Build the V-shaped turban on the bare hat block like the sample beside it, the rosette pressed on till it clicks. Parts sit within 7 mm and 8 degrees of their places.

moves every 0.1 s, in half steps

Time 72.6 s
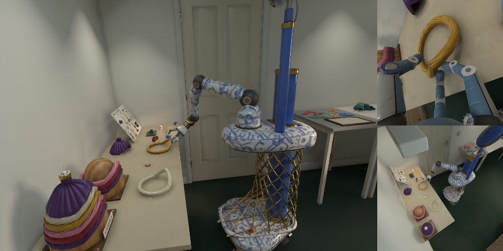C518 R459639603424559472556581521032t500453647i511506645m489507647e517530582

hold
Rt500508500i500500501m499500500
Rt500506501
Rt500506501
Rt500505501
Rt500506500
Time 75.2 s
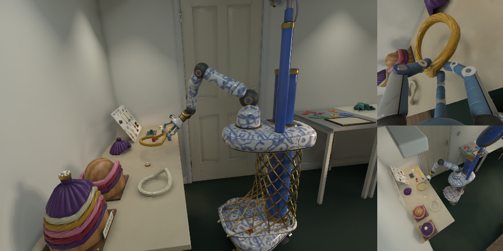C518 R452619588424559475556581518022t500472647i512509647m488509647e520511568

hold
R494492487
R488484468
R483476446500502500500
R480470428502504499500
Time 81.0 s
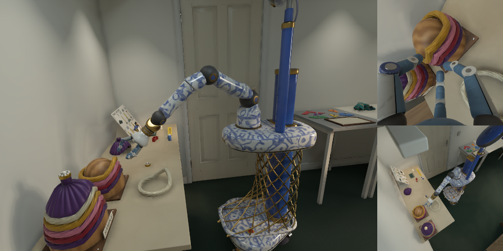C518 R417605480429569488568572512035t500453647i512509647m488508647e525512502

R597518543497474503500
R595524543497472503500e522458521
R595528543497470503500e512468527
R595528543498470505500e504476529
R595528543496470506500e496486526
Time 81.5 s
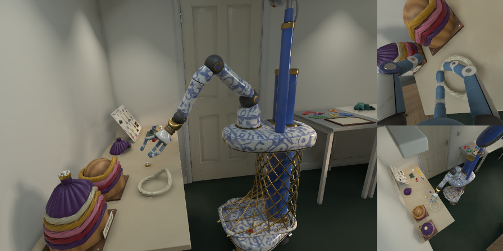C518 R443611490431565469559576527035t500453646i512509647m488508647e532502506

R594528544495470504500
R594528544497470503500
R593530542497468503500
R581536536497470503500
R564544527497474503500
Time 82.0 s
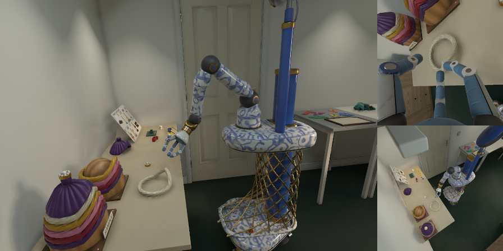C518 R467618500439561449547579539035t500453646i512509647m488508647e527503511

R534546509497484503500
R508540494498492501500e474546485
R496528491e487536475
R495516493500498500500e495524478
R497508497e499512487
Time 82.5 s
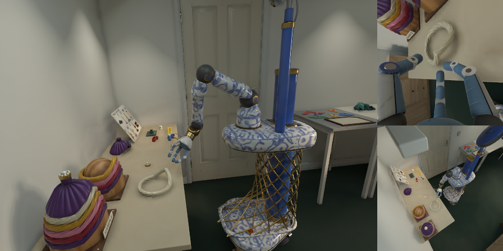C518 R471627500443559443542581542035t500453646i512509647m488508647e521513508

hold
hold
hold
R495508493
R489518490
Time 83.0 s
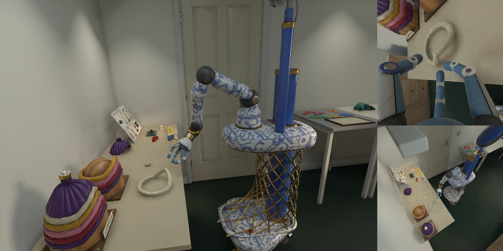C518 R470629499443559443542581542035t500453646i512509647m488508647e521515507

R482528484e494532476
R478534479e497544462
R476532475e497540469
R476526475
R480520480
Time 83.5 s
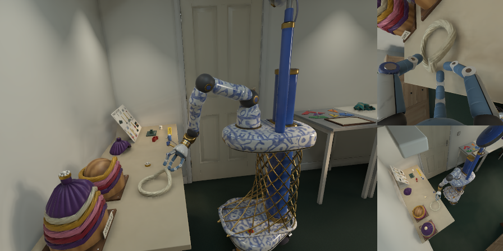C518 R464637494443559443542580542035t500453646i512509647m488508647e519524501

R483516481
R487510486
R492506492
R497502497
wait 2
Rt500507500i500498500m501499500
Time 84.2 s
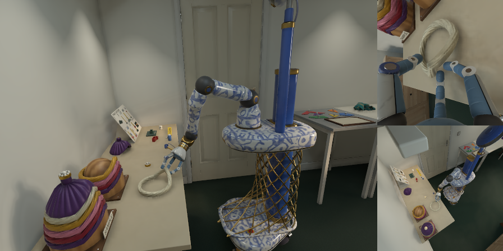C518 R462639491443559444542580542035t500453646i512509647m488508647e519526500

Rt500505501
Rt500505501
Rt500505501
Rt500506500
Rt500507500
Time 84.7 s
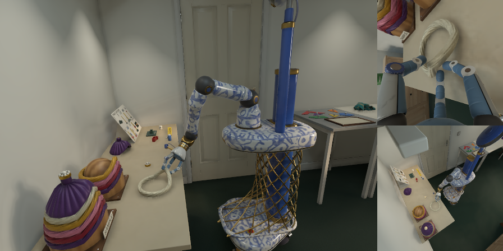C518 R462639491443559444542580542028t500461648i512507647m489507647e519526500

Rt500507500
Rt500507500
Rt500508499m499500499
Rt500509498i499499500
Rt500510497i499497499m497498499
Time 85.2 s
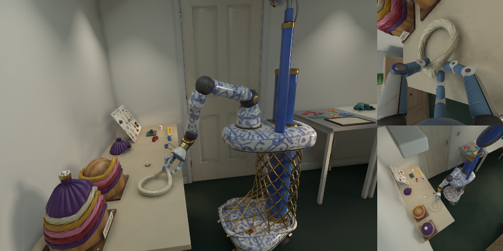C518 R462639491443559444542580542024t500468648i512509647m488509647e519526500

Rt500510497i499495498m498496499
R500496500t500510497i499494498m499495500
R500484500m500494500
R500468500
R498444496
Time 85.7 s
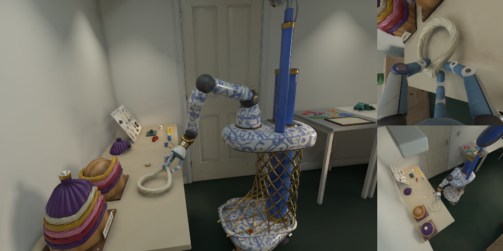C518 R462636491443559444542580542023t500470647i511509647m488509647e520523500

R495424493500502500500
R492416491500506500500
R487418486500508500500
R486432484500506500500
R488452488500506500500
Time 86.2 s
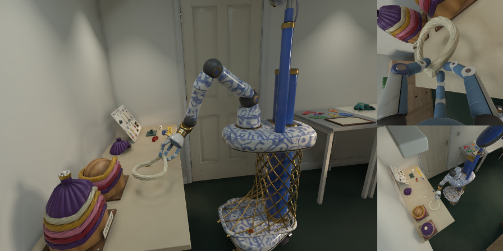C518 R459615488440560446544580540023t500470647i511509647m488508647e530505502

R492470491
R495482493500504500500
R498490496
hold
hold
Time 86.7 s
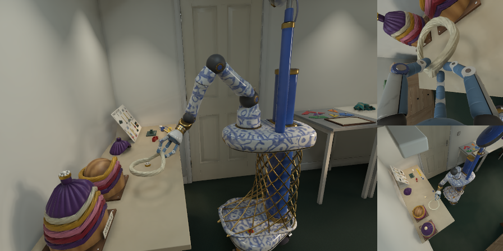C518 R458611486439560448545580539023t500470647i511509647m488508647e534502503

hold
R500486500500502500500
R500472500500506500500
R509452505500512500500
R518438512501520497500
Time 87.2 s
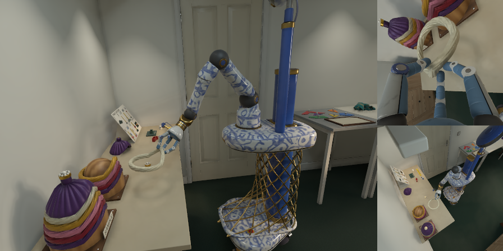C518 R459603487436560453548580536023t500470647i511509647m488508647e538497504

R525424517500526496500
R529416522500530496500
R529420520503530497500
R525432517503526497500
R519450514501520497500
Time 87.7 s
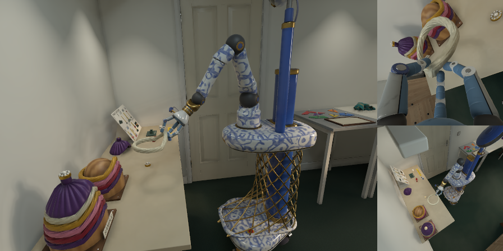C518 R466584493428563470558578524023t500470647i511509647m488508647e559480512

R513466510501514497500
R507480506501508497500
R503490503500506500500
R501496502
hold
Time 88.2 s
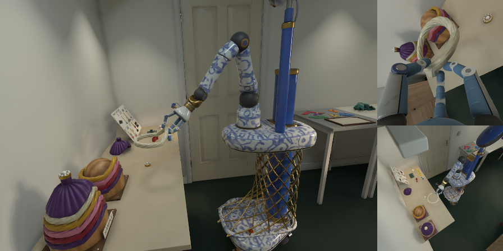C518 R467580494427564475560577520023t500470647i511509647m488508647e566477515

hold
hold
B503501500
B508502500
B515503500
B521504500
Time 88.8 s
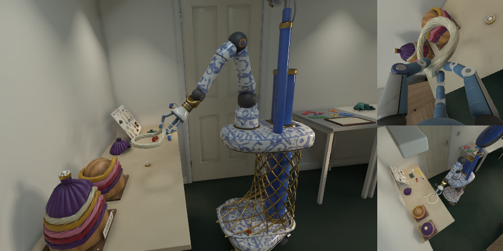C518 R463580493427563475560577520023t500470647i511509647m488508647e562477514

B527505500
B531506500
B536507501
B539508501
B542509500
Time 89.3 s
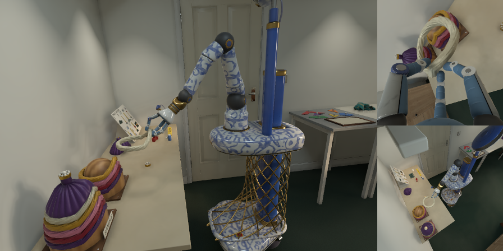C518 R445580487427564475560577520023t500470647i511509647m488508647e545477509

B545509500
B546509501
B547509501
B546509500
B545509500
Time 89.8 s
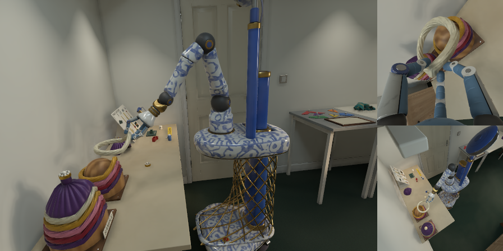C518 R420580479427564475560577520023t500470647i511509647m488508647e521477502

B543509500
B541508500
B537507501
B533506501
B528506500
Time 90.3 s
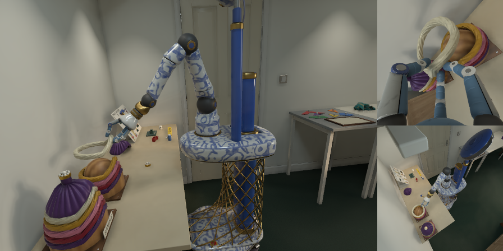C518 R401580473427564475560577521023t500470647i511509647m488508647e501477495

B522505500
B517503500
R503498501500500500500 B511502500
hold
hold
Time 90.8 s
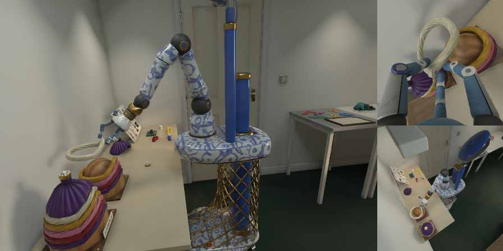C518 R394580471427564475560577521023t500470647i511509647m488508647e493477493

hold
hold
hold
hold
R504512505500506500500
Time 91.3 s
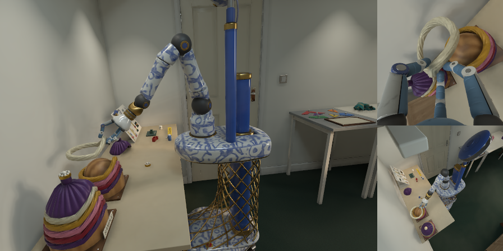C518 R395580472427564475560577520023t500470647i511509647m488508647e493477493

R508528509501512497500
R516546512501516497500
R518556516501520497500
R515552515501520497500
R512540512502516499500
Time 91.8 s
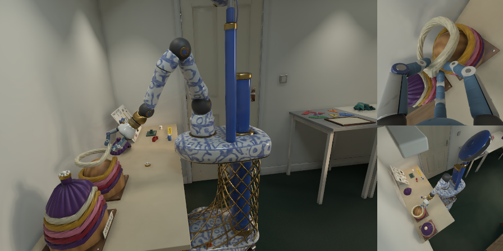C518 R398592475426566487565575511023t500470647i511509647m488508647e492483480

R508526509502512499500
R507516506502508499500
hold
hold
hold
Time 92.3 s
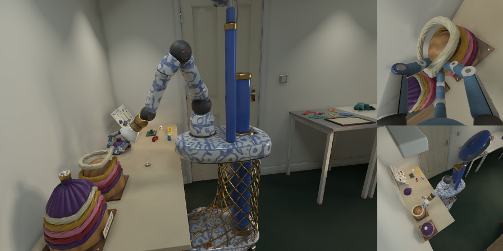C518 R400595477425566491565575509023t500470647i511509647m488508647e492486475

R500508500499500494500
R500516500500498489500
R500526500500498491500
R500530500499498494500
R500526500
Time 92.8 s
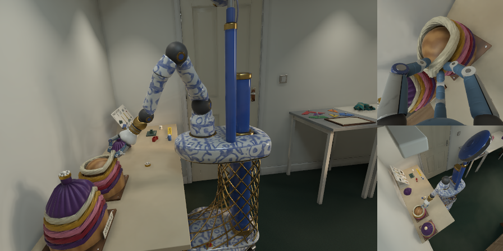C518 R400602477430571490570570509023t500470647i511509647m488508647e488487475

R500516500
R502508499
Rt500506499i500496499m501498499
Rt500507498
hold
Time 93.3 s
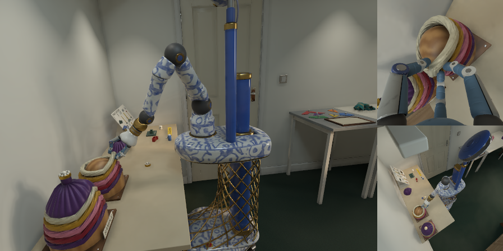C518 R400603477430571490570570509023t500470647i511509646m488509647e487489474

Rt500495499i501498500
Rt500491502m501495499
Rt500490502i500499500m501494498
Rt500490501m501494498
Rt500493500m501497499
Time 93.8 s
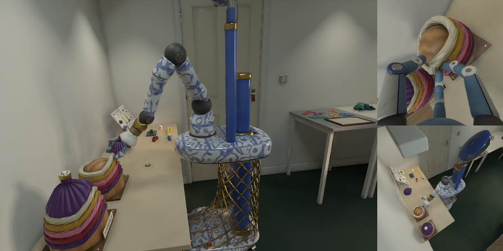C518 R400603477430571490570570509029t500458649i511508646m489503645e486489474

Rt500494499m501500500
Rt500494499m500504501
Rt500494499m499506502
Rt500493499m498507502
Rt500493499m497507502
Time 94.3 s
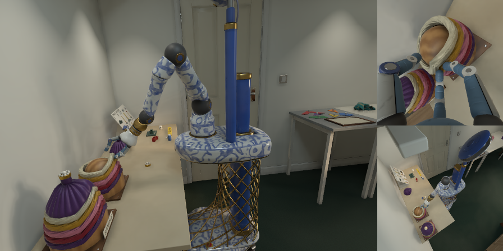C518 R400603477430571490570570509036t500449647i511508646m488507647e487489474

R498502501t500494499m497508502
Rm499501501
Rm501498500
R500500500m502496499
R512492501i501499501
R523482507498502501500m502497498
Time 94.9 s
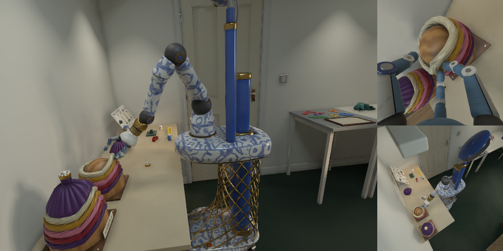C518 R401603477430571490570570509040t500444647i511508646m488508647e487488475

R533470525494508501500t500501500i500499500m501498499
R532466543488514503500m500499500
R507478560482520504500t500502500
R478492569477526503500
R461500571476528504500
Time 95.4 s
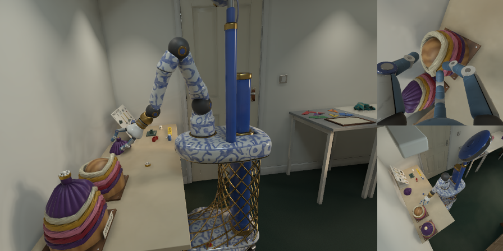C518 R404596489427568492568572489038t500445647i512507646m488507647e489482484

R460500572476528506500
R460500572476530506500
R460500572476530504500
R461500571476528504500
R461500571476528504500
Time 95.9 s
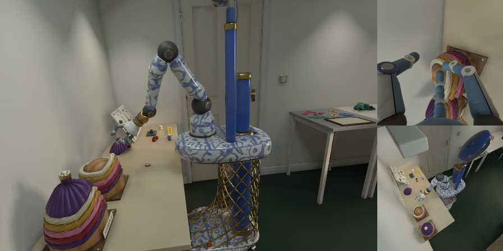C518 R394597509422563497558569456038t500446647i512507646m488506647e476485492

R461500571476528506500
R461500571478528505500
R464502572477528503500e463512540
R466502572476528504500e465512544
R467504573476530506500e467514540
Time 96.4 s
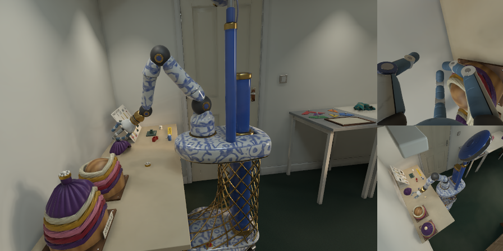C518 R384597529420560504539558429038t500446647i512507646m488506647e466488502

R468504573476530506500e470516537
R473506573476528504500
R476508574476528504500
R479508577476528506500
R483510575476528506500
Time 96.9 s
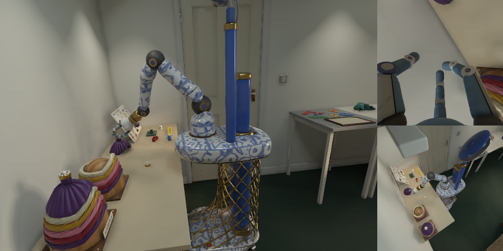C518 R377599549419557512515541410038t500446647i512507646m488506647e458492513

R487512575476528504500
R492514576476528504500
R497516578477528503500
R501520578477528503500
R504520579476530506500
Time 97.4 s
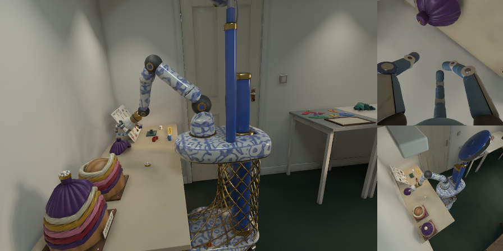C518 R375604570421558521489519403038t500446647i512507646m488506647e453497526

R503522577476528506500
R495530574478526505500
R488538567482522504500
R481538546489514500500
R480534524496506500500
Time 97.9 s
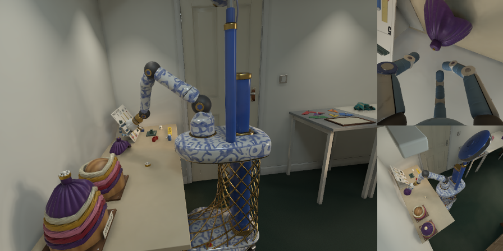C518 R373612588424559527468501405038t500446647i512507646m488506647e449505538

R485524511498502501500
R492516506
R496506502
hold
hold
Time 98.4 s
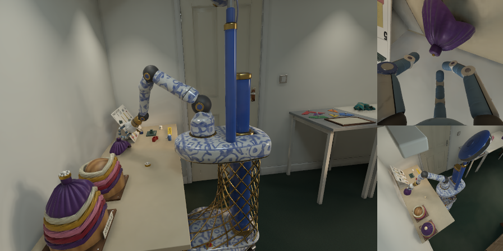C518 R371616590424559527467500406038t500446647i512507646m488506647e446509539

hold
R489510505
R477524508
R466534513500502500500
R463536514
